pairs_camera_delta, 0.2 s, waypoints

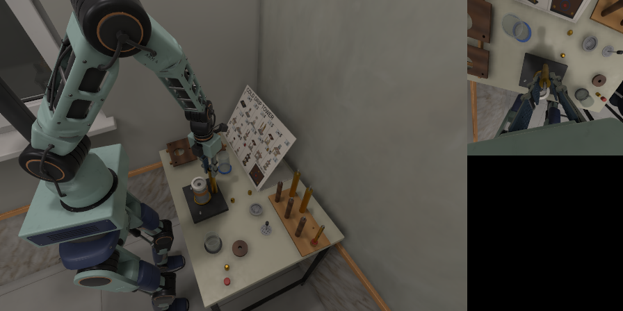R -88 56 882, 4 67 74, 82 40 -41, 24. Base. Camera 874, -4 -67 -74

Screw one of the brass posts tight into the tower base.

position x=+0 y=+5 z=+4 rotation rx=+0.0 ry=+0.1 rz=+0.0 grip=-23 | base forward=+0 left=+0 turn_left=+0.0
